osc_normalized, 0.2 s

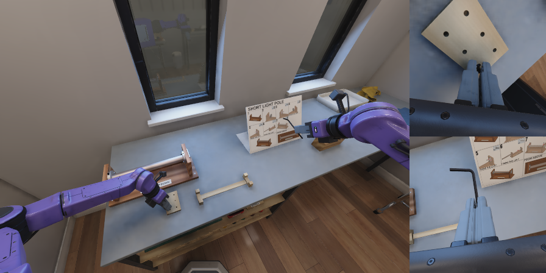R 532 -347 396, 68 18 -71, 25 -97 0, 3. L 390 177 34, -16 -35 -92, -47 -79 39, 7. Base. Head 0 45. Camera 132 0 759, 71 0 -71, 0 -100 0

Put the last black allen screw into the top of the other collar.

[0.000, 0.000, 0.000, 0.000, 0.000, 0.000, 1.00, 0.000, 0.003, 0.011, 0.000, 0.000, 0.000, 1.00, 0.000, 0.000, 0.000, 0.000, 0.000]
